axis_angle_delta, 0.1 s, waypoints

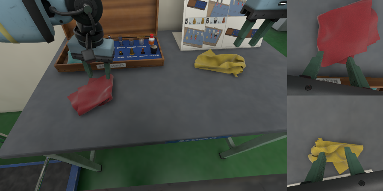R 572 -352 151, 0 -1 -100, 0 100 -1, 40. L 551 127 62, 0 11 -99, 7 99 11, 49. Base. Head -4 53. Camera 231 -5 353, 60 -4 -80, -7 -100 0

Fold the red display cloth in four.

right position: 0.0 0.1 0.0
left position: -0.3 0.9 0.0; rotation: -0.31 0.10 -0.95 3.4
base: 0.0 0.0 0.0
